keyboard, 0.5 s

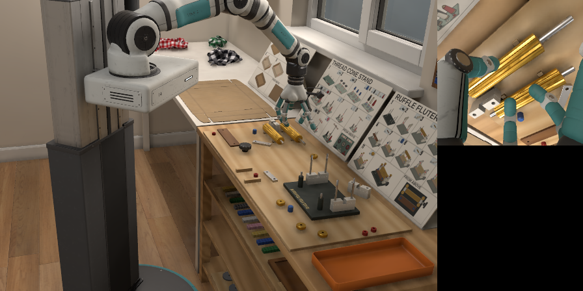R 300 715 1890, 0 100 -1, -97 0 -25, 53, tips 0 -35 147, 113 -36 129, 20 28 147, -20 28 147, -112 -36 130. Base. Camera 792, 1 40 92, 100 -3 0

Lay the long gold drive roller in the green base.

> a1 f9 w10 q3
